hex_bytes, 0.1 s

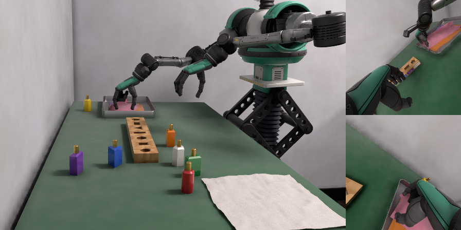R -193 323 1404, 1 100 0, -100 1 -9, 33, tips 15 14 124, 15 80 125, 6 43 74, -10 40 66, -21 39 60. L 71 216 1215, -9 100 1, 100 9 1, 50, tips 15 -14 124, 21 -79 125, 4 -80 126, -12 -80 121, -27 -81 109. Base. Camera 370, 1 24 97, 100 -5 0

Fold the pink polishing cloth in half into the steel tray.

80680D82D800800800A7A800800800800800800800800800800800800800800800800800800800800800792800800800800800800800800800800800800800800800800800800
